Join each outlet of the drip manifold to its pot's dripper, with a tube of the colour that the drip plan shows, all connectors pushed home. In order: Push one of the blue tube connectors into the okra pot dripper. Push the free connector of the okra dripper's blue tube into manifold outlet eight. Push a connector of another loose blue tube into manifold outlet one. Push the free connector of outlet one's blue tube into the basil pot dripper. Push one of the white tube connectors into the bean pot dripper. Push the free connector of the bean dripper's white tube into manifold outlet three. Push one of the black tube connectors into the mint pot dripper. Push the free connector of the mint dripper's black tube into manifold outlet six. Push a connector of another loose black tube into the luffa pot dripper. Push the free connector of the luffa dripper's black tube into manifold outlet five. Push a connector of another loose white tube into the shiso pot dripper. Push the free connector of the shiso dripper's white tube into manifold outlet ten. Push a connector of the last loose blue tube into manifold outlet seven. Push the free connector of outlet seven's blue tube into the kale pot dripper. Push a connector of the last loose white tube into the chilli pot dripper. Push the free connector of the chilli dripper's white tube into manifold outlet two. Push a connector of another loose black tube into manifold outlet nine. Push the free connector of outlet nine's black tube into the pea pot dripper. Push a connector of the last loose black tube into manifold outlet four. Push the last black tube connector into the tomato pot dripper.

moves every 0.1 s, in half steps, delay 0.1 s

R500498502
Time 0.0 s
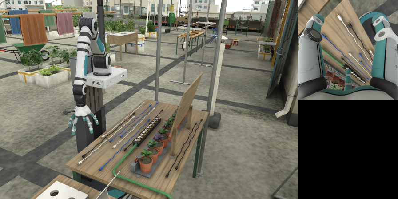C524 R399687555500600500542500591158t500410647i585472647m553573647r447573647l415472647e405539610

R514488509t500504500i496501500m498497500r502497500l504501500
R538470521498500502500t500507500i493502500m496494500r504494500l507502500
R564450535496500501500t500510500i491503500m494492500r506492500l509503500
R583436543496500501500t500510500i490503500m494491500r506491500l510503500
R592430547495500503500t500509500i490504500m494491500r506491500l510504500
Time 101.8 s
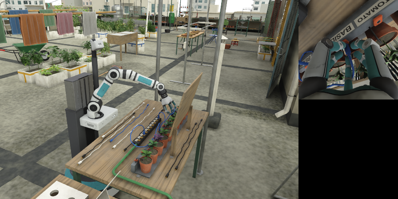C524 R556723683545587479579451463023t500479644i518494644m511515643r489516643l482494644e429641696

Rt500525480i466511466m478472466r521471465l535512465
R498500502m479472467r521472466
R498510500t500522482
R500520500t500522482i466511465r521471465l536512463
R500530500t500522482m479471466
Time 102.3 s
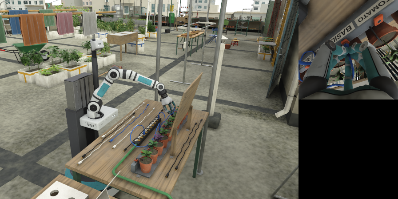C524 R555723683545587479579450463006t500490639i510497640m507509640r493510640l488496641e429641696

R500538500m479471465
R502542500
R502542498
R502548498
R503550497
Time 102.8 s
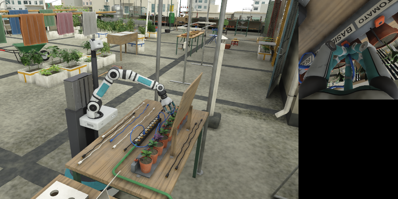C524 R555725683546586479578449463006t500491638i510497640m507509640r493510640l488497641e430641696

hold
hold
R507538495
R507528495t500520483i466510465m478471465r521470465l536510464
R507522495t500512491i475508478m484479478r515477478l527508477
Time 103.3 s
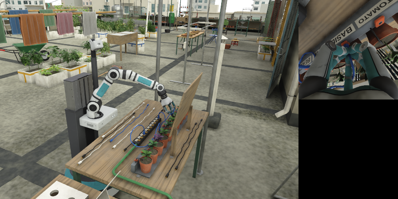C524 R555725683546586479578450463006t500491638i510497640m507509640r494510640l488497641e430641696

R505518497t500494503i498500498m498498498r502497498l504501497
R503516497t500480508i517494506m509514506r490513506l485495505
R500510498t500477508i521493507m511517507r488516507l481494506
R496498501t500479507i523493507m512519507r487518507l479493507
R487478503t500493502i511497503m507510503r486518507l490496503
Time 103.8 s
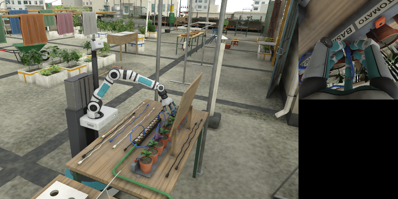C524 R556725684544587479579451463037t500469647i527491646m517523646r489518644l473492646e430641697

R476458505i502500500m502502500r487515505l497499500
R467444509t500502499r488512503l501500499
R460432516r494506501
R455426519t500501500m499499500r498502501l501500500
R453426518r500499500
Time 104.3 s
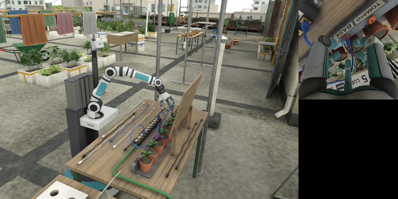C524 R547710687545587480579451463053t500469646i530491646m519525647r475533649l470490646e419635697

R459434518r505493498
R475460511r507492498
hold
hold
hold
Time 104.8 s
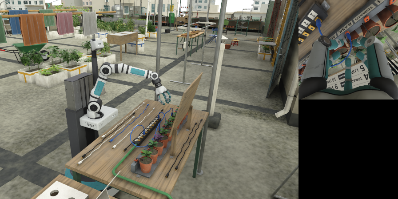C524 R542702689544587480579451463046t500469647i529491646m518525647r481526647l471490646e413633698

hold
hold
R496498499
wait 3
B496500500
B486500500
B478500500
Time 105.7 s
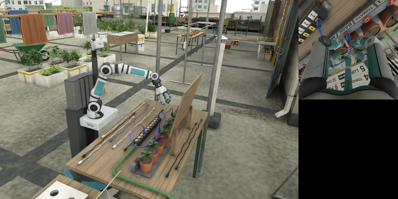C524 R540702690544587480579451463046t500469647i529491646m518525647r482525647l471490646e411633699

B479500500
hold
hold
hold
R500500498
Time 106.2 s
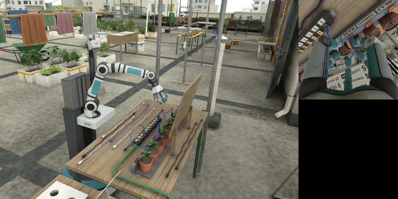C524 R535702693544587479579451463046t500469647i529491646m518525647r482525647l471490646e406633701

hold
hold
hold
hold
R475476509505504497500t500503500i498500500m498498500r502498500l502501500
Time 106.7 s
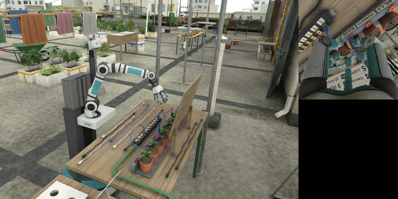C524 R535702693544587480579451463046t500469647i529491646m518525647r482525647l471490646e406633701

R451454518510508492500t500506500i496501500m497496500r503496500l504502500
R427432525517516487500i496501500m497496500r503495500l504502500
R412426528526524485500t500505500i496501500m497496500r503495500l504502500
R402424527532528485500i496501500m498497500l504501500
R401428523534530485500t500507497i492503497m495492496r505493496l508502497
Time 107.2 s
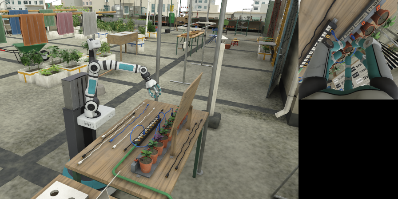C524 R519687699551585486567451445034t500476647i525492646m515521647r485520647l475492647e388629701

R418436519536532487500t500500499i498501500m499499500r501499500l502500500
R440446513537534490500t500499500
R467468499538540494500
R483492484539542500500i501500501
R482530469537544508500
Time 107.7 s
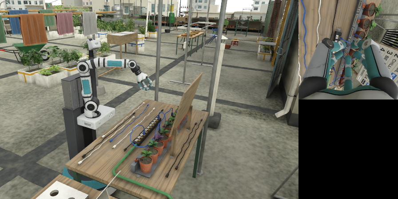C524 R502674701556583498535474410030t500477646i522493646m513519647r487518647l478493646e365629699

R472564461533546516500
R460586460530544521500
R451598464529542525500
R443604471527540526500
R437604480523538526500
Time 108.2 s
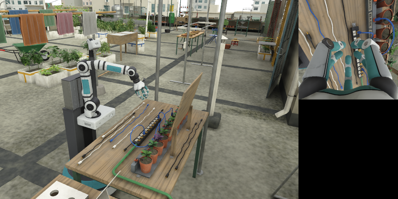C524 R492695693541591502501502400030t500476647i523493647m513519647r487518647l478493646e366629701

R431600489521536527500
R426596494521534527500
R422594499521532527500
R424590501518530529500
R444580504513520525500
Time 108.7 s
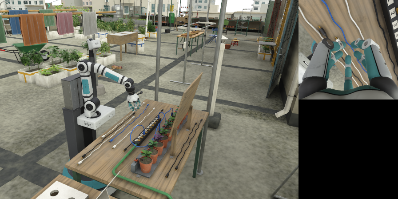C524 R472722692519598512466518408030t500476647i523493647m513519647r487518647l478493646e365629702

R467564503506510520500
R484536500501502513500
hold
hold
hold
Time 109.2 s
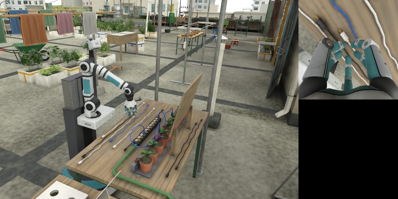C524 R465733692507599515458516411030t500476647i523493647m513519647r487518647l478493646e371628701

hold
hold
R500500498
R503500497
hold
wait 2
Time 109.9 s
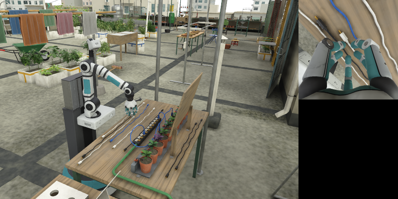C524 R466733692507599515458516411030t500476647i523493647m513519647r487518647l478493646e371628701

R499506504511500496500t500503500i496501500m498497500r502497500l503501500
R503514507521500490500t500505500i495501500m497496500l504502500
R505518507523500489500t500501499i498500499m499498499r501498499l501501499
R505518507523500489500t500510495i486505492m491488492r509487492l514505493
R505518507523502489500t500501500i498501500m499499500r501499500l501500500
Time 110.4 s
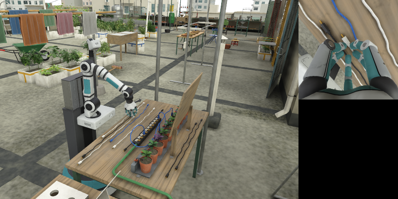C524 R467737694513595528459531414024t500480646i519494646m511516646r488516646l481494646e373628701

R503518505523502489500t500505498i492503496m495493496r505493496l508502496
R502520502519500490500t500512493i483505489m490485489r510486489l517505489
R500520500514500493500t500522485i471509476m482475476r518475476l529509477
R498520500t500516490i479507484m487482484r513482484l521507485
R498514500502500498500t500511494i485506490m490486489r510487489l514506490
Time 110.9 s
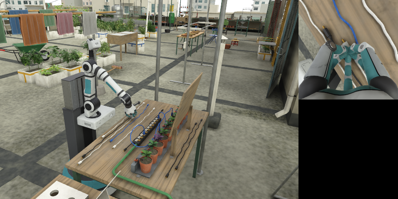C524 R468742696521588543462548421002t500489642i507497640m505507641r495506641l493496640e378628699

R498506500t500505497i493503495m494492494r507493494l506504495
Rt500494501i507499502m503504501r499504501l493500502
Rt500487504i517496505m510512505r493512505l483497506
Rt500487503i517496505m510512505r492513505l483497505
Rt500491503r491513506l487497504
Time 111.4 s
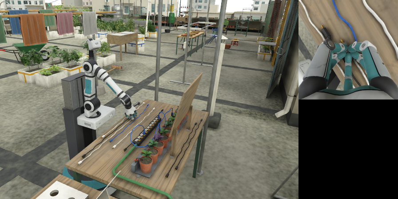C524 R468743696521587544462549421015t500480645i516495643m510513644r494509641l484495644e379628699

R500502502t500497501i506499502m503505502r490514507l495498502
R503500507495500503500i502500501
R504500509489500506500i500500501r497504502
R504500511486500507500r497503502l501500500
R503502513484500509500i499500500m500502501
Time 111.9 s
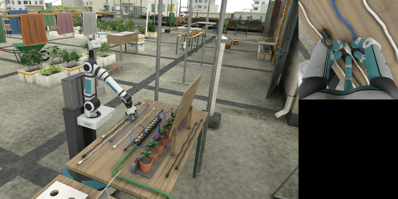C524 R469743697518591538461542418033t500475646i525492647m515519646r487520646l475492647e378628699

R504504511479500510500m500502501r497502502
R502504509475500513500t500501500i499500500r496502502l501500500
R503506507475500513500
R501508506477500511500i499500500m500502501
R499506504487500505500
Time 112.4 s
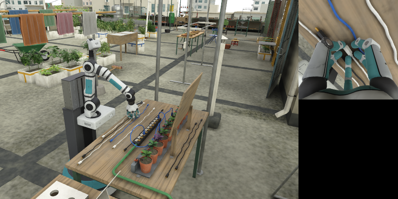C524 R470744699508598517458519411032t500476646i524492647m514519646r486519646l476492647e379628699

Rr496503502
R498504500500500500500m501502501
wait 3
R498506500
Rt500501501i498500500m500499501r499500501l502501500
Rt500504500i495501500m498496500r502496500l505502500
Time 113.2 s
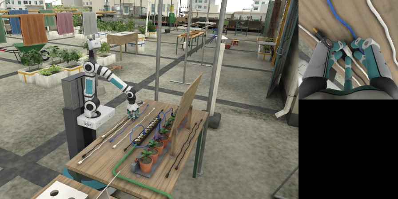C524 R470744699507599515458517411033t500476647i523493647m514520647r486520646l477492647e380628699

Rt500499500r503496500
Rt500500499i495502500m497496500r503496500l505502500
Ri495502500m497496501r500501501l505501500
Ri495502500l505501500
R498504500i495502500m500501500r499502500l505501500
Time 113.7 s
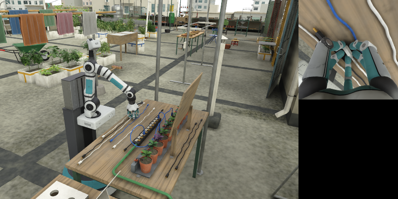C524 R470744699508599515458517411026t500475647i517495647m510514647r488516646l483495647e380628699

Ri494502500l506502500
Ri494502500l501500499
Ri496501499l500500499
Rt500503499i495501497m498497499r502497499l506501497
Rl507502497
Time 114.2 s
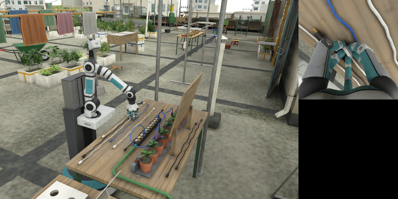C524 R470744699508599515458517411027t500475646i513496648m511515646r488517646l484495647e380628699

Ri496501497m498497499r502498499
R497500497509500496500
R495496495521500490500
R495496493525500487500
R497496493523500489500m497498498
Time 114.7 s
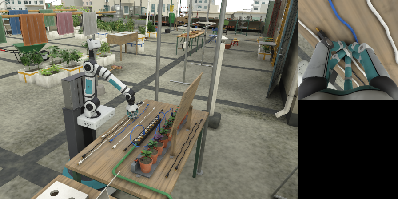C524 R469744699512596525459527413025t500476646i513496647m511514646r488516646l485496647e379628699

R499496496514500493500
R498498498
hold
hold
Rt500504498i492502495m495495497r503495497l509502495
Rt500513493i480506487m488485489r510485490l521506487
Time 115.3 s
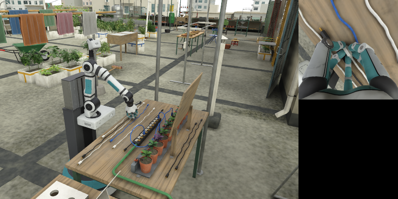C524 R469744698516593533460536416025t500476646i513496647m510514646r488516646l485496647e378628699

Rt500523486i469510474m481475477r518475479l533510474
Rt500527482i464511466m478470470r522471472l538512465
Rt500521486i464511467m479473472l537513466
R498496500r522474474
R498484500
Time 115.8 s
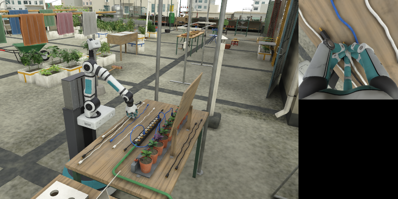C524 R469744698516593533460536416015t500483643i510496645m509509643r489511643l487495646e378628699

R498468498t500521485
R498450498
R498442500
R498460500
hold
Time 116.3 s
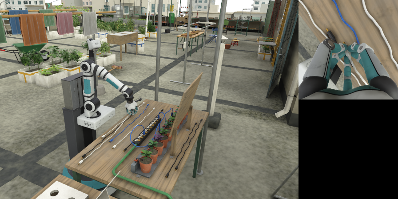C524 R469734698516593533460536416015t500483643i510496645m509509643r489511643l487495646e372628701

R500498498
hold
R498500500
R498512500
R498524500
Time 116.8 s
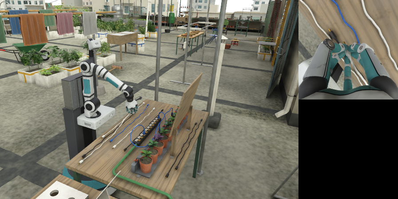C524 R469733698516593533460536416015t500482643i510496645m509509643r489511643l487495646e372628701

R498532498
R498532498
R498532500
R498528500
R498516498
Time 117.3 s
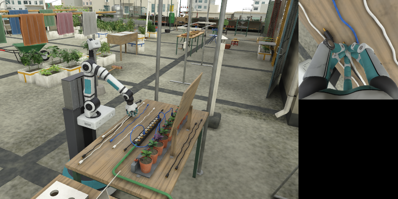C524 R469741698516593533460536416015t500482643i510496645m509509643r489511643l487495646e377628700

R498504498
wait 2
Rt500521486i466512469m480475474r521475475l536514467
Rt500514491i476508480m485482483r516482484l526510478
Rt500500499i498501495m498499497r504498497l504503494
Rt500490503i515495501m507512503r495510503l487497500
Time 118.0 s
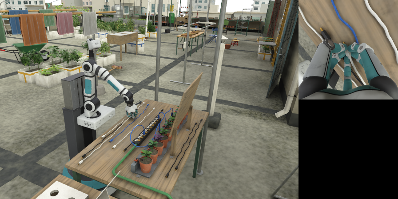C524 R469743698516593533460536416015t500482643i511496645m509509643r489512643l487495646e377628699

Rt500488503i518495502m509515503r494513503l484496501
Ri520494504m509516504r493514504l482495503
Ri509497502m505508502r496507502l491497502
Rt500499501m501502501r499502501l498500501
Ri498501500
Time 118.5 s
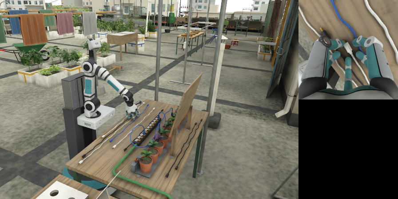C524 R469743698516593533460536416043t500471647i528491647m517524647r483524647l472491647e377628699

Rr500499500
Rm499500500
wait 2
R497480497495500503500t500505500i496501500m498497500r502497500l504501500
R495458493489500506500i495501500m497496500r503496500l505501500
R491440484482500508500m497496500r503496500
R487438475479500510500t500509496i488504495m493490495r507491495l512504495
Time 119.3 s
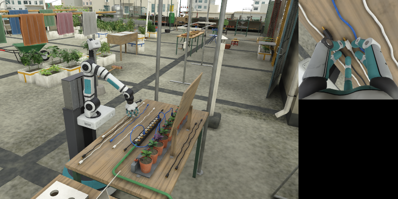C524 R469737697513595527459530414035t500475647i524492647m515521647r484521647l475492647e375628700

R488470473482500508500t500501500i499501500m499498500r501499500l502501500
R489508477486500507500
R493518486l496499502
hold
Rm501501500
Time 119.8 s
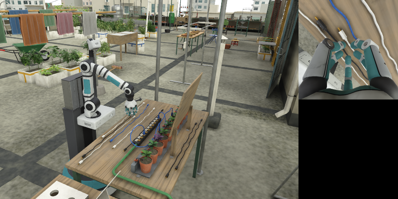C524 R466733692507599515458517411031t500477647i522493647m513518647r486519647l478493647e371628701

hold
R500502502500502500500
R510516519500506500500
R520528537500510500500
R522528538500508500500
R515524526
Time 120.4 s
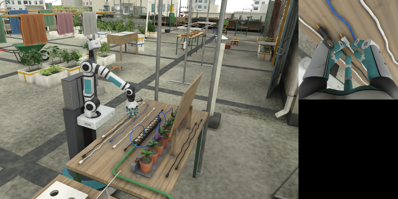C524 R469738697508599514453516413031t500477647i522493647m514519647r486519647l478493647e374628700

R507522514
R503522507
R500520502
R498518500
R498510498
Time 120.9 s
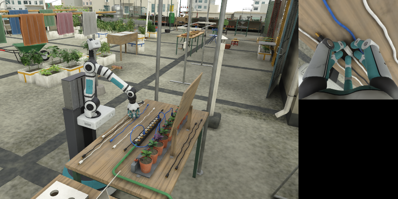C524 R471744700508599514453517413031t500476647i522493647m514519647r486519647l478493647e380628699

Rt500500499
R498504500
Rt500501499
Rm500501501r500501501
hold
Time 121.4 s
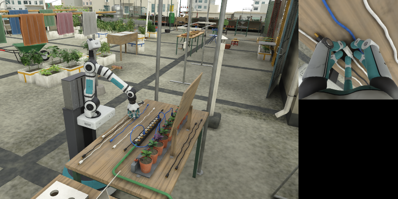C524 R471744700508599514453516413031t500476646i522493647m514518646r486518646l478493647e380628699

R498506498
R498508498m500502501r500502501
R498508500
Rt500502500m501503501
hold
Rr500503502
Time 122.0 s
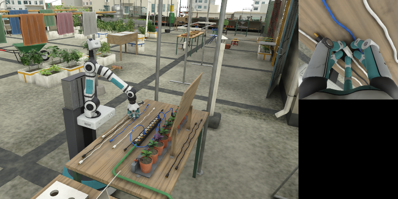C524 R471744700508599514453516413030t500476646i522493647m513518646r486518646l478493647e380628699

Rm501503502
Rr500503502
Ri497501500m499500501r501500501l503501500
Rt500501500i495501500m497497501r503497501l505502500
Rr500501501l505502500
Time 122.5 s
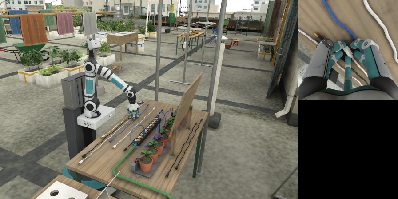C524 R471744700508599514453516413030t500477647i522493647m514518646r486518646l478493647e380628699

Ri494502499m497497500l506502499
Rt500501499i494502499m500501500r499502500l506502499
Ri495502500l506501500
Ri496501500l500499500
R498508500i496501500l500499500
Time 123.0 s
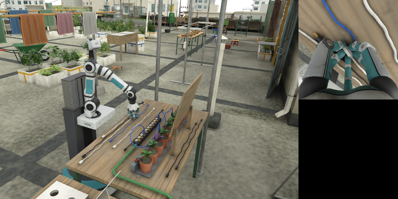C524 R471744700508599514453516413027t500476647i514496647m512516646r487517646l485496647e380628699

Ri499500500l503501499
Rt500503499i496501498m498498499r502499499l507502497
R498506500504500499500
R497502497513500495500
R495500495521500488500i497501498
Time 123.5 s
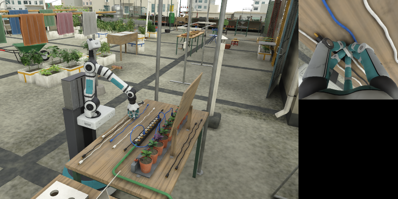C524 R471744700509598515453517414027t500476647i512496647m511515646r487517645l485496647e380628699

R495498495523500487500
R497498495521500488500r501499500l505501498
R498500498514500493500i496501498
hold
R498500500
